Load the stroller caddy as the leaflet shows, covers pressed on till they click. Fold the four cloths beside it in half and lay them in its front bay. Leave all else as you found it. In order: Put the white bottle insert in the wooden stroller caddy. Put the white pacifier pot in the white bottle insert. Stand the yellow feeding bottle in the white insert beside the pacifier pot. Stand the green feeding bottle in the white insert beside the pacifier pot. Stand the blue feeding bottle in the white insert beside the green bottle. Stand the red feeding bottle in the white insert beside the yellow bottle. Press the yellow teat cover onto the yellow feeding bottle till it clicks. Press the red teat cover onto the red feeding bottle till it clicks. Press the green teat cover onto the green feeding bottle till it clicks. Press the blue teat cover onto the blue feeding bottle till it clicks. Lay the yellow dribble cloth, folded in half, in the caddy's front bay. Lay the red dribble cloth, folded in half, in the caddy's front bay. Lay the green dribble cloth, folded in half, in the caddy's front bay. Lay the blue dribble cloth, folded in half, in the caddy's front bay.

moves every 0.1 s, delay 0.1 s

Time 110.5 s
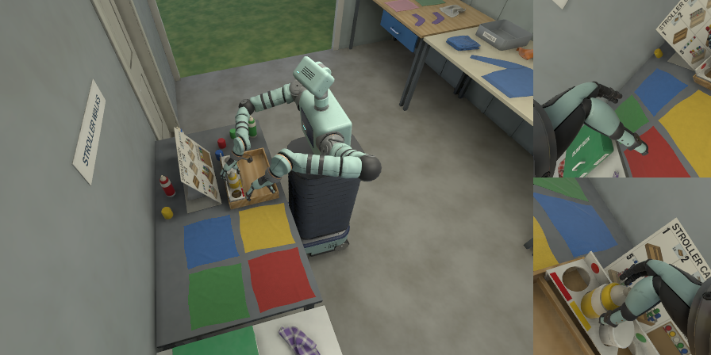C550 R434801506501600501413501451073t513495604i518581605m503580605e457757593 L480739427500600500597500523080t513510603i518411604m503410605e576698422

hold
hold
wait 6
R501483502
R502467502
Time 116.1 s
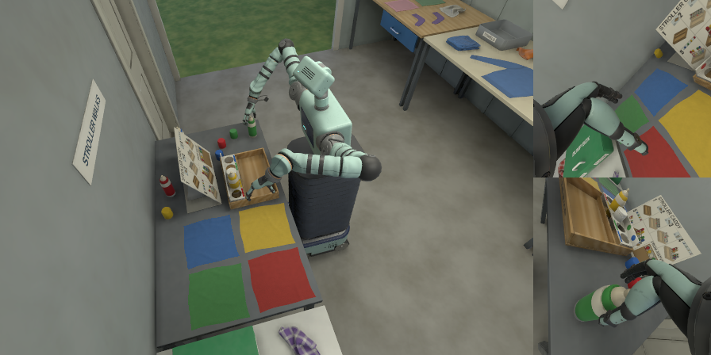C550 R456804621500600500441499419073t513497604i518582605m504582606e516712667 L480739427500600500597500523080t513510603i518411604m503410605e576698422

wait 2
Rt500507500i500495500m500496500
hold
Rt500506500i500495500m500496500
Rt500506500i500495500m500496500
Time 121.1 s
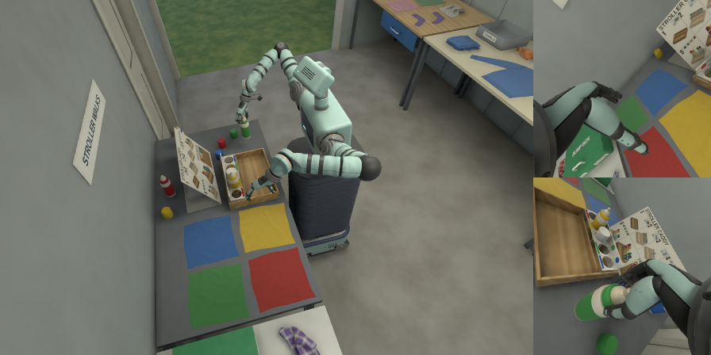C550 R447782592501600501435501424037t513509605i519558605m504559606e505721667 L480739427500600500597500523080t513510603i518411604m503410605e576698422

R493495470499504501500t503529494
R494496470500503500500
R494496470500503500500
R494496471500503501500
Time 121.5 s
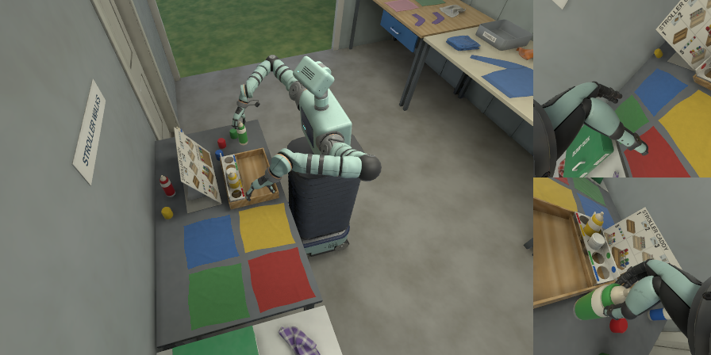C550 R444781580501600501431501427037t513509605i519558605m504559606e495734664 L480739427500600500597500523080t513510603i518411604m503410605e576698422

R494496471499503501500
R495497470499505500500
R495498470500507500500
R495498469500508501500
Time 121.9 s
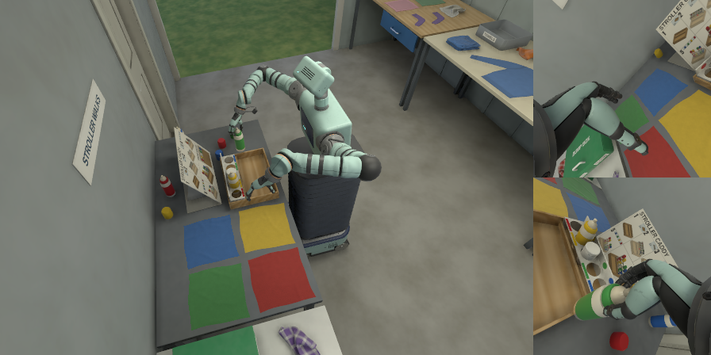C550 R441780566501600500426501432037t513509605i519558605m504559606e481743655 L480739427500600500597500523080t513510603i518411604m503410605e576698422

R495498469499509501500
R494498469499509500500
R495498470500509500500
R493498472500507501500
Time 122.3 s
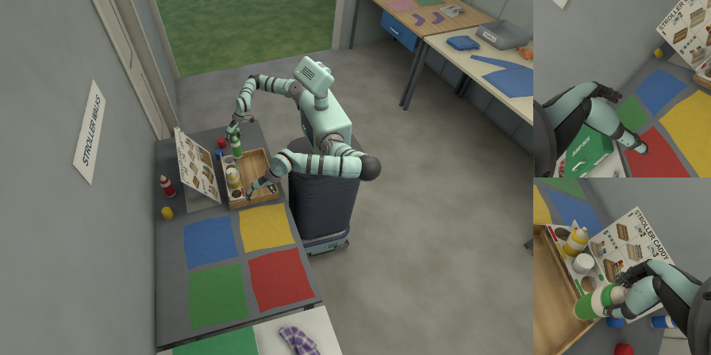C550 R437780550501600500417501445037t513509605i519558605m504559606e466747637 L480739427500600500597500523080t513510603i518411604m503410605e576698422

R490499476499505501500t504529494m500491497
R488499479499504501500
R487498481500503501500
R488501485499502500500
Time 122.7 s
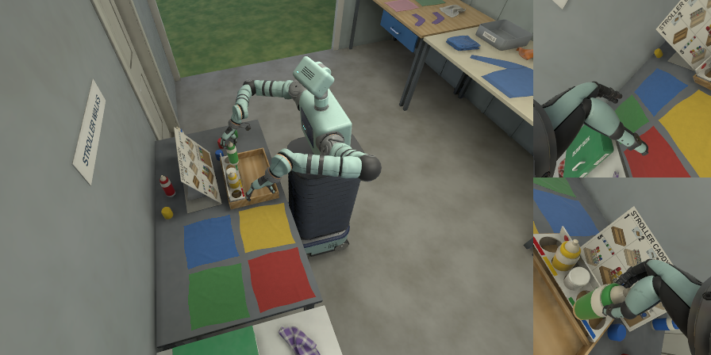C550 R431780539500600501413500450037t515509605i519559605m504559606e460748625 L480739427500600500597500523080t513510603i518411604m503410605e576698422

R491506493499501500500
R494510499
R495511500
R496508501
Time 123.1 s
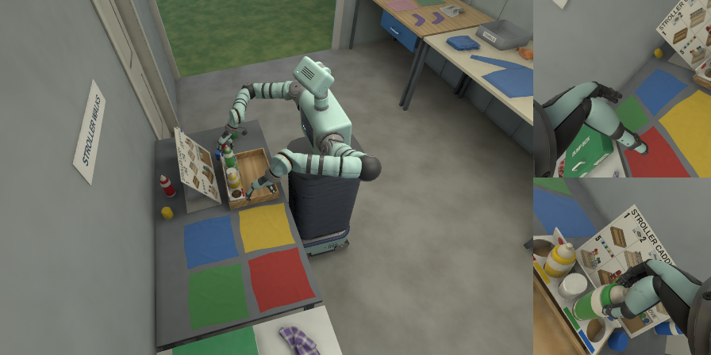C550 R427785537500600500413500451037t515509605i519559605m504559606e460752622 L480739427500600500597500523080t513510603i518411604m503410605e576698422

Rt501529493i498481493
hold
hold
hold
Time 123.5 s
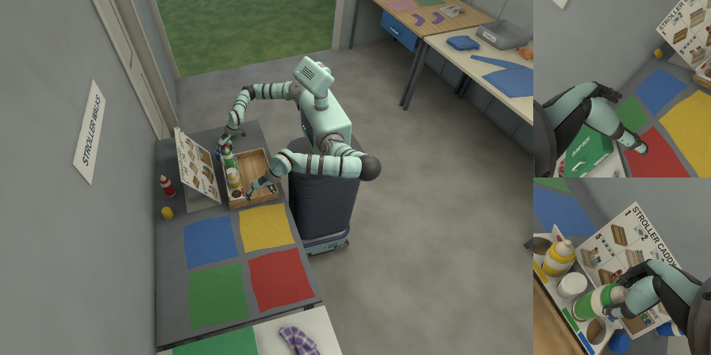C550 R427786536500600500413500451037t515509605i519559605m504559606e460752622 L480739427500600500597500523080t513510603i518411604m503410605e576698422

hold
R501498501
hold
hold
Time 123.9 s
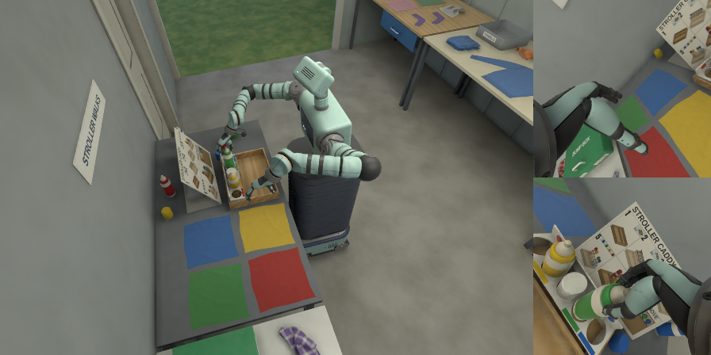C550 R427786536500600500413500451037t515509605i519559605m504559606e460752622 L480739427500600500597500523080t513510603i518411604m503410605e576698422

hold
R500498502t500529493
R499499502501500499500
hold
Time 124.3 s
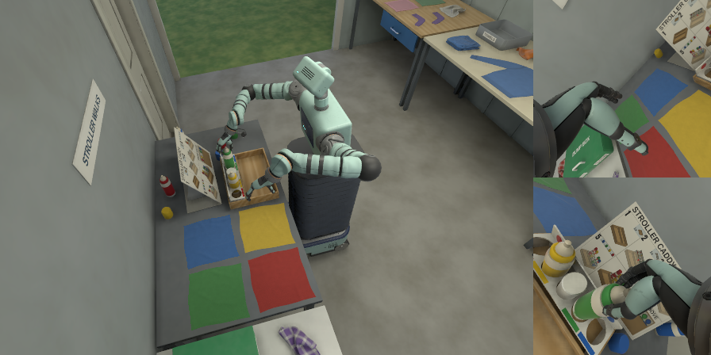C550 R427786537500600500413500451037t514509605i519559605m504559606e460752622 L480739427500600500597500523080t513510603i518411604m503410605e576698422

R500500502
R500502502
R500503502
R501503501
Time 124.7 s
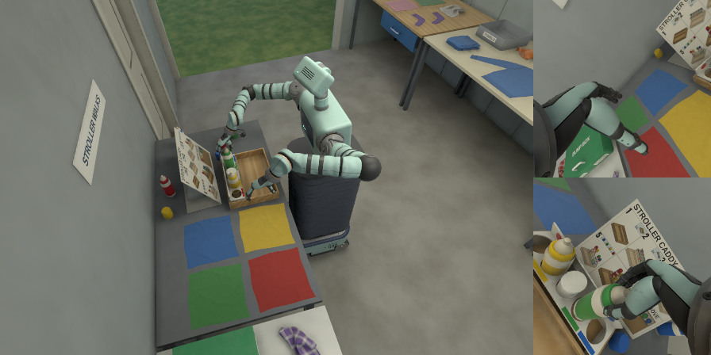C550 R426787537501600501413501451037t513509604i519558605m504559606e460753622 L480739427500600500597500523080t513510603i518411604m503410605e576698422

R501504501
R501504501
R501504502
R501504502
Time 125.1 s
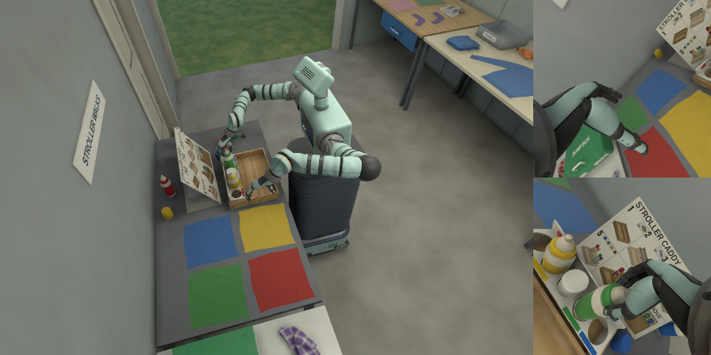C550 R426789537501600501413501451037t513509604i519558605m504559606e460754622 L480739427500600500597500523080t513510603i518411604m503410605e576698422

R501504501
R501504501
R501503502
R501503502
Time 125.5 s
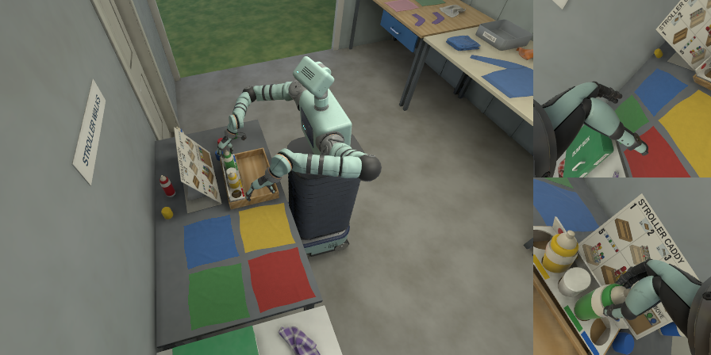C550 R426792537501600501413501451037t513509604i519558605m504559606e461756622 L480739427500600500597500523080t513510603i518411604m503410605e576698422

R501504501
R501504501
R500504502
R500504501
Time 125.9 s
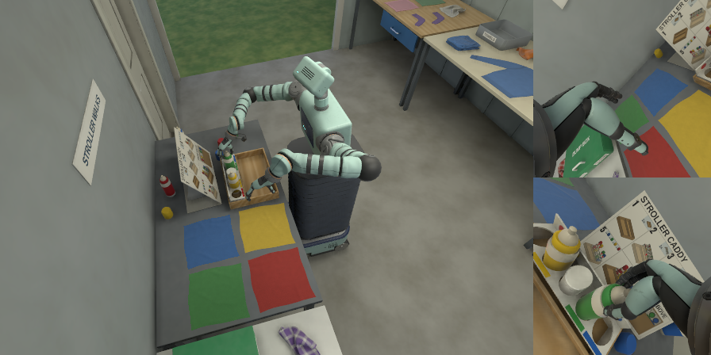C550 R426795537501600501413501451037t513509604i519558605m504559606e461757622 L480739427500600500597500523080t513510603i518411604m503410605e576698422

R501504501
R501504501
R501503501
R501503502
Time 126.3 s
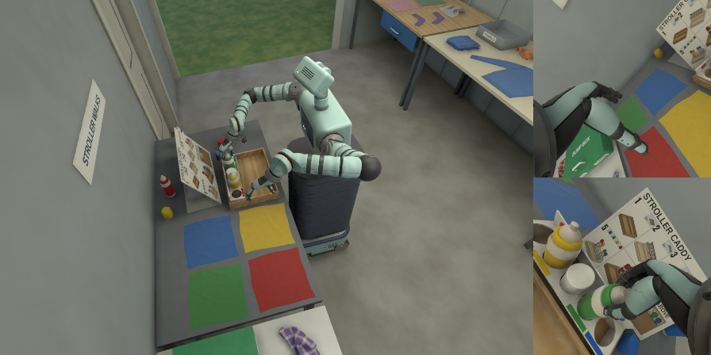C550 R426797537501600501413501451037t513509604i519558605m504559606e461759622 L480739427500600500597500523080t513510603i518411604m503410605e576698422

R501504502
R501504501
R500504501
R500504501
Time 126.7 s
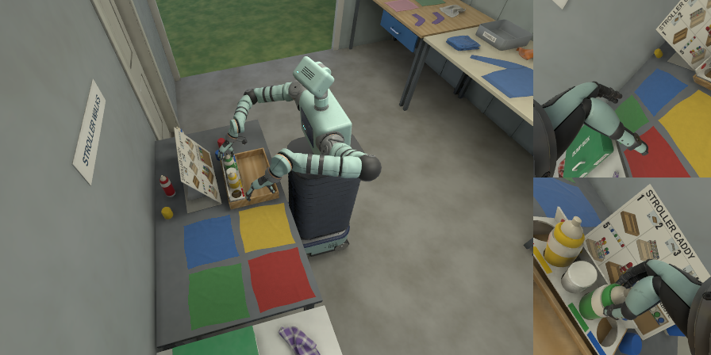C550 R426800537501600501413501451037t513509604i519558605m504559606e462760622 L480739427500600500597500523080t513510603i518411604m503410605e576698422

R501504501
R501503502
R501503502
R501505502
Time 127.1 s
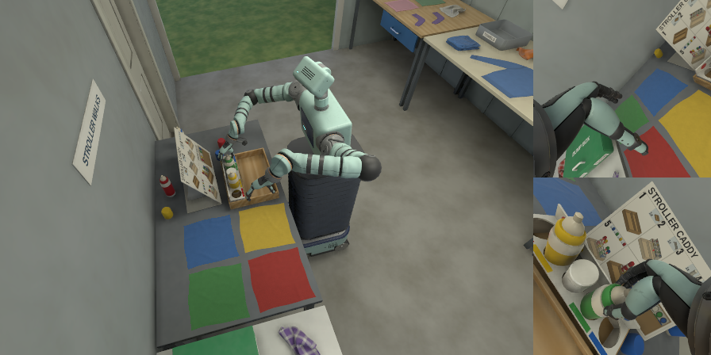C550 R427801537501600501413501451037t513509604i519558605m504559605e462761622 L480739427500600500597500523080t513510603i518411604m503410605e576698422

R500498502
hold
hold
hold
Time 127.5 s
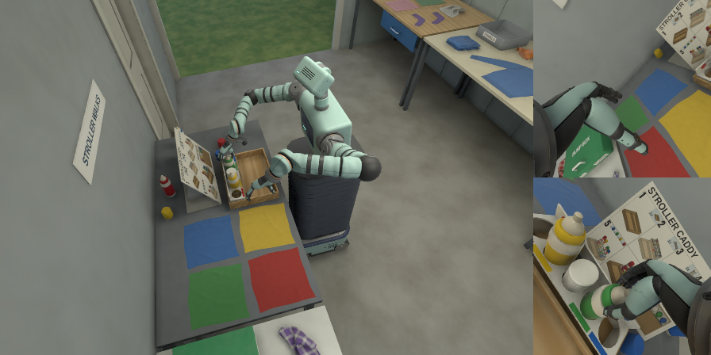C550 R426801537501600501413501451037t513509604i519558605m504559605e462761622 L480739427500600500597500523080t513510603i518411604m503410605e576698422

hold
Rt503529494m501492498
Rt501515499i499490498m500496499
Rt499500500i500499500m500499500
Rt500499500i500501500m500501500
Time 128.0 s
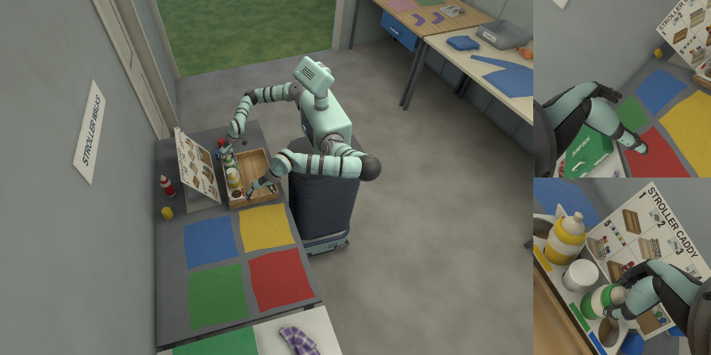C550 R426801537501600501413501451039t513508605i519559605m504559606e462761622 L480739427500600500597500523080t513510603i518411604m503410605e576698422

Rt500499500i500502500m500502500
Rt500499500i500502500m500503500
Rt500498500i500503500m500503500
Rt500495500i500511500m500511500
Rt500491499i499516500m500515499
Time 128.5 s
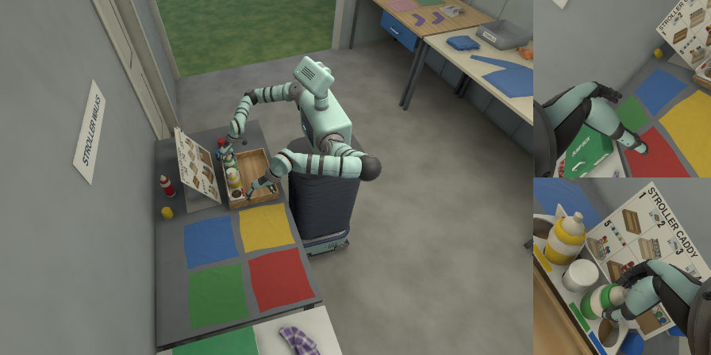C550 R426801537501600501413501451045t513505605i519562605m504563606e462761622 L480739427500600500597500523080t513510603i518411604m503410605e576698422

Rt500489500i499518500m500518499
Rt500494500
Rt500499500
hold
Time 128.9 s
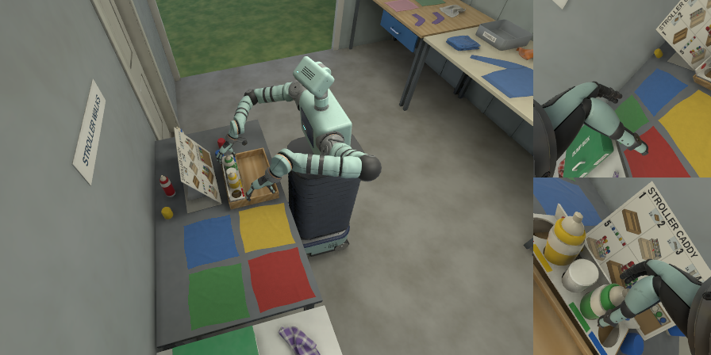C550 R426801537501600501413501451073t513496605i518581605m504582605e462761622 L480739427500600500597500523080t513510603i518411604m503410605e576698422

hold
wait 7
R501484501
R502468502
R502462502
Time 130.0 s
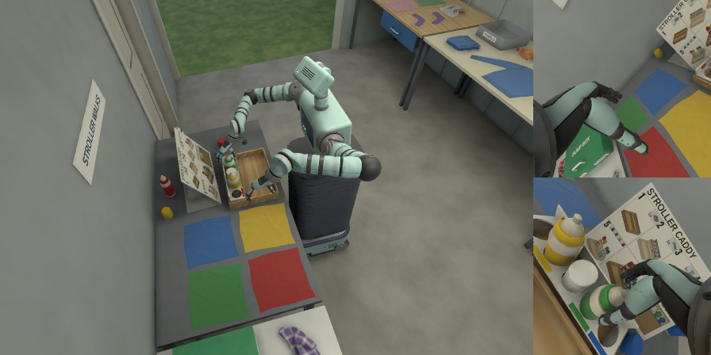C550 R427796537501600501413501451073t513496604i518582605m504582605e461757622 L480739427500600500597500523080t513510603i518411604m503410605e576698422

R502465505500501499500
R499475521500504499500
R497485540500507500500
R496490548500509500500
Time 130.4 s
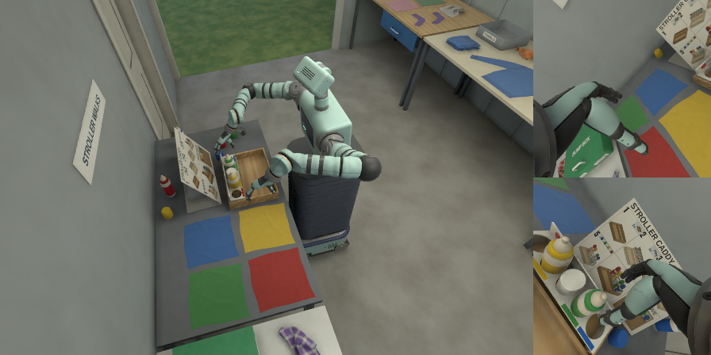C550 R427784541501600501411501454073t513496604i518582605m504582605e461751626 L480739427500600500597500523080t513510603i518411604m503410605e576698422

R496491549500510500500
R496491549500509500500
R496491548500509500500
R496492548500509500500
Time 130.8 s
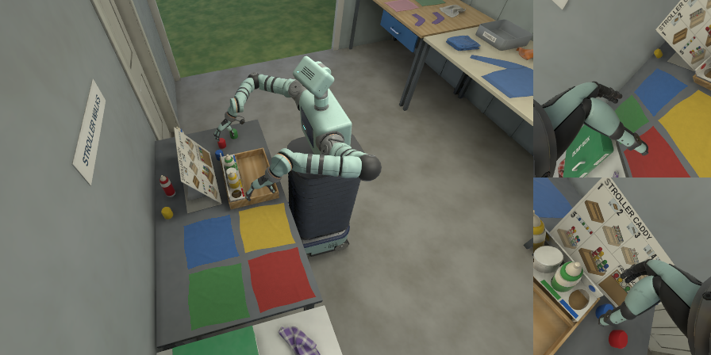C550 R425780564500600500405500468073t513496604i518582605m504582605e472743646 L480739427500600500597500523080t513510603i518411604m503410605e576698422

R496491549500509500500
R496491549500509500500
R496492548500510500500
R497495546500510499500
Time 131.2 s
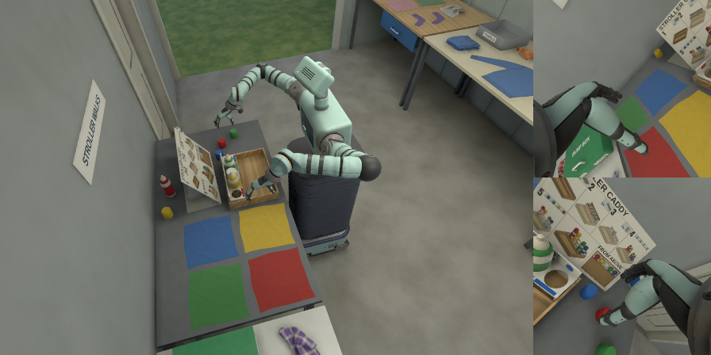C550 R424776586500600499402500481073t513496604i518582605m504582605e484735658 L480739427500600500597500523080t513510603i518411604m503410605e576698422

R498498544500509499500
R499499543501509500500
R499499543501510500500
R499500544500509500500
